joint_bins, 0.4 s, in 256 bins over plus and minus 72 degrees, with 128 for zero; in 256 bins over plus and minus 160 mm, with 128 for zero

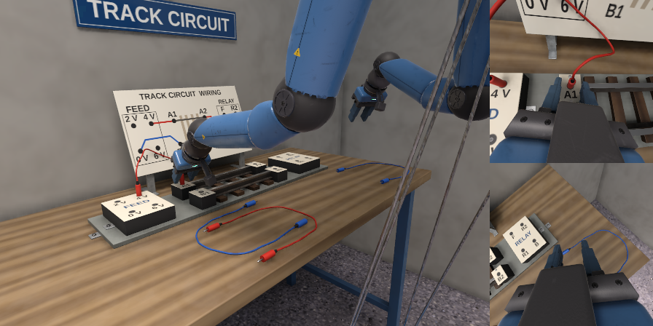R joints 32 -11 124 0 -73 0, 434 -434 210, 54 -33 -77, -53 -85 -1, 38. L joints -3 12 69 9 -34 -13, 666 167 78, 73 -12 -67, -17 -98 -1, 38. Torso joints 794. Base. Camera -102 607 342, 72 -65 -26, -68 -74 -4

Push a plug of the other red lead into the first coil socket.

111 119 132 128 130 151 104 129 114 163 122 105 137 103 128 128 128 128
